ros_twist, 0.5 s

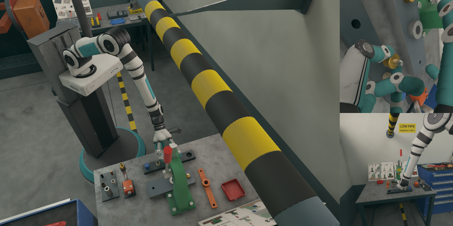R 698 -99 78, 59 -48 -65, -44 -86 24, 48, tips 0 -19 146, 86 -28 147, 35 48 147, -10 15 148, 20 7 93. Base. Camera 1052 -583 1065, -38 56 -73, 84 53 -3

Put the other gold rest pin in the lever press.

twist: {linear: {x: -0.008, y: -0.191, z: 0.012}, angular: {x: 0.00, y: -0.02, z: 0.18}}
gripper: {position: 0.034}
thumb: {thumb_x: 0.000, thumb_y: 0.000, thumb_z: 0.000}
index: {index_x: 0.000, index_y: 0.000, index_z: 0.000}
middle: {middle_x: 0.000, middle_y: 0.000, middle_z: 0.000}
ring: {ring_x: 0.000, ring_y: 0.000, ring_z: 0.000}
little: {little_x: 0.000, little_y: 0.000, little_z: 0.000}
cmd_vel: {linear: {x: 0.000, y: 0.000}, angular: {z: 0.000}}
